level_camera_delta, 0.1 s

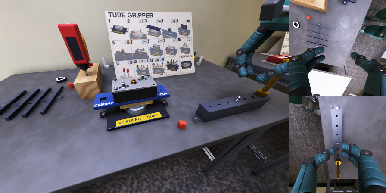R 268 102 223, 0 100 0, -29 0 96, 16, tips 0 -17 145, 12 16 146, -12 16 146. L -328 -44 137, 1 100 0, 47 0 -88, 66, tips 0 42 142, 12 -41 143, -12 -41 142. Base. Head 0 38. Camera 233, 0 61 79, 100 0 0

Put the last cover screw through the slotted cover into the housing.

R513513501500503500499t500500500i500500499m500500500 L500500500500500500499t500499499i500500500m500499501 B500500500
